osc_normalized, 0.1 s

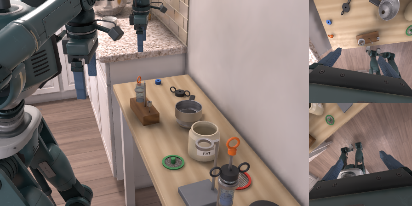R 294 -196 431, 0 0 -100, 0 -100 0, 110. L 369 398 302, 0 0 -100, 0 -100 0, 110. Base. Camera 509 -996 847, -6 86 -51, 100 6 0

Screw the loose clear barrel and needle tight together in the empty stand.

[0.000, 0.000, 0.000, 0.000, 0.000, 0.000, -1.00, 0.000, 0.000, 0.000, 0.000, 0.000, 0.000, -1.00, 0.069, -0.038, -0.079]
